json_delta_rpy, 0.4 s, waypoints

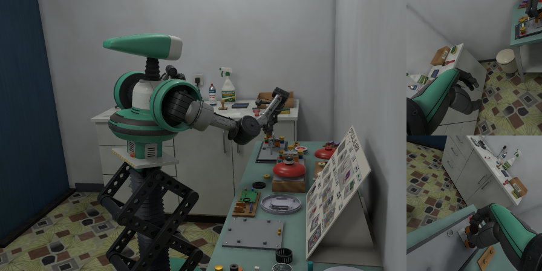R 608 -44 89, -1 -1 -100, 25 97 -1, 21, tips 16 30 124, 23 65 125, 6 66 125, -11 43 56, -22 42 51. L 431 365 192, 0 1 -100, -100 9 0, 30, tips 15 -24 125, 24 -69 126, 6 -69 125, -10 -41 66, -21 -39 59. Base. Camera -628 -1562 648, 48 83 -28, 86 -51 -7

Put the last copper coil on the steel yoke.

{"right": {"position": {"x": 0.9, "y": -0.1, "z": -9.4}, "rotation": {"roll": 0.6, "pitch": 1.6, "yaw": 0.0}, "grip": 0.06, "thumb": {"thumb_x": 1.0, "thumb_y": 12.0, "thumb_z": -3.0}, "index": {"index_x": -1.0, "index_y": -5.0, "index_z": -1.0}, "middle": {"middle_x": 0.0, "middle_y": -8.0, "middle_z": -3.0}, "ring": {"ring_x": -0.2, "ring_y": 0.3, "ring_z": -0.4}, "little": {"little_x": 0.4, "little_y": 0.0, "little_z": 0.0}}, "left": {"position": {"x": -0.1, "y": -0.4, "z": 0.1}, "thumb": {"thumb_x": -0.2, "thumb_y": 0.1, "thumb_z": 0.0}, "index": {"index_x": 0.0, "index_y": 0.1, "index_z": 0.0}, "middle": {"middle_x": 0.0, "middle_y": 0.1, "middle_z": 0.0}, "ring": {"ring_x": -0.1, "ring_y": 0.0, "ring_z": -0.2}, "little": {"little_x": -0.4, "little_y": 0.0, "little_z": -0.7}}, "base": {"forward": 0.0, "left": 0.1, "turn_left": 0.0}}
